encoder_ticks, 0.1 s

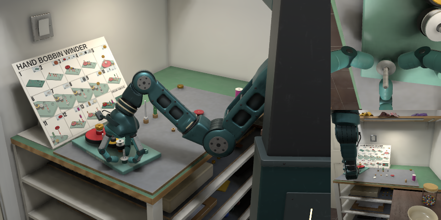R joints -82 27 107 22 -98 156, 106 458 33, -1 0 -100, 43 -90 0, 34, tips 0 -26 137, 22 13 136, -22 13 136. Torso joints 613. Base. Camera -954 266 664, 91 6 -40, 6 -100 -2
1120,2355,3262,2296,929,3824,34,0,-26,137,22,13,136,-22,13,136,613,0,0,2048

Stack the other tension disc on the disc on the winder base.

1120,2357,3263,2296,926,3825,35,0,-25,137,23,13,136,-22,12,137,613,0,0,2048
